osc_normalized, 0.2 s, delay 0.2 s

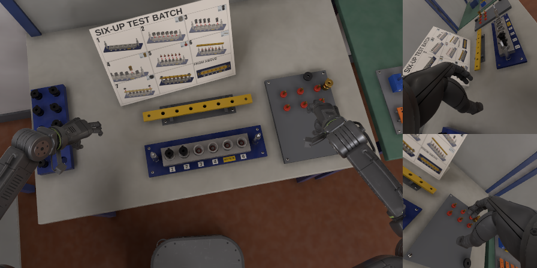R 541 -368 184, 0 0 -100, 100 0 0, 52, tips 13 7 105, 20 71 105, 6 72 105, -8 33 56, -18 32 50. L 533 283 150, 1 0 -100, -62 78 -1, 52, tips 12 -7 104, 20 -72 105, 5 -71 105, -8 -34 55, -18 -33 50. Base. Camera 264 -34 1170, 25 -1 -97, -6 -100 0

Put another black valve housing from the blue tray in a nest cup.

[0.000, 0.002, 0.001, 0.000, 0.000, 0.000, -0.30, 0.000, 0.000, 0.000, 0.000, 0.000, 0.000, 0.000, 0.000, 0.000, 0.000, 0.000, 0.000, 0.000, 0.000, 0.000, 0.029, 0.296, -0.036, 0.000, 0.000, 0.000, -0.29, 0.000, 0.000, 0.000, 0.000, 0.000, 0.000, 0.000, 0.000, 0.000, 0.000, 0.000, 0.000, 0.000, 0.000, 0.000, 0.000, 0.000, 0.000]
